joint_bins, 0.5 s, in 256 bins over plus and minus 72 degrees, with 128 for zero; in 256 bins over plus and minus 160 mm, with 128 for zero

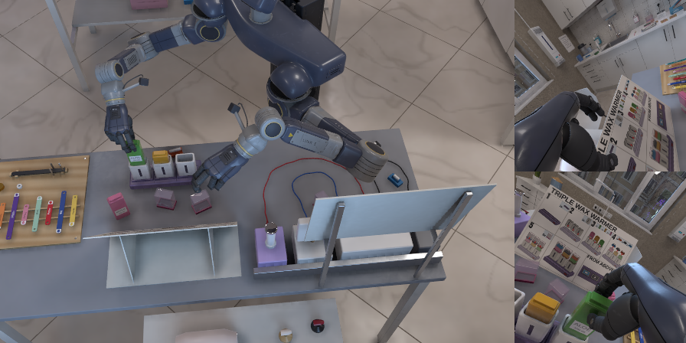R joints 40 63 -63 94 84 -68 -14, 507 -44 208, 0 29 -96, 51 82 25, 22, tips 16 25 124, 24 62 125, 7 62 125, -10 43 56, -22 42 51. L joints 94 92 -52 122 89 -71 37, 423 308 364, 31 -13 -94, -95 -5 -31, 62, tips 15 -8 124, 24 -85 126, 6 -85 125, -10 -40 66, -22 -39 60. Torso joints 560. Base. Camera 740 992 1520, -32 -46 -83, -82 58 -1

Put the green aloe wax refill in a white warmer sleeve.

132 118 120 126 123 135 119 20 128 128 128 128 128 128 128 128 128 128 128 128 128 128 128 128 128 128 128 128 128 128 165 128 128 128 128 128 128 128 128 128 128 128 128 128 128 128 128 128 128 128
